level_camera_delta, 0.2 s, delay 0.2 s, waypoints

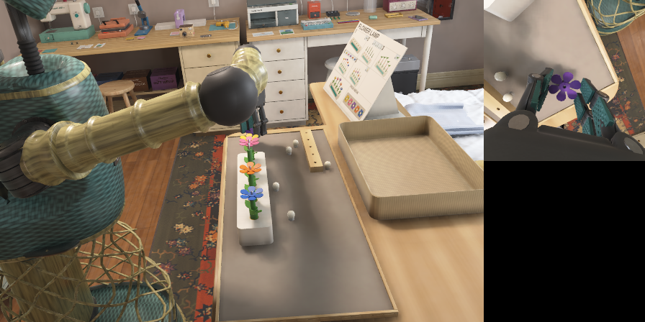R -17 603 1286, 0 100 0, -65 0 76, 51. Base. Camera 673, -4 49 87, 100 9 0

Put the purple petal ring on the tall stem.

R498425442499500500490 B500500500
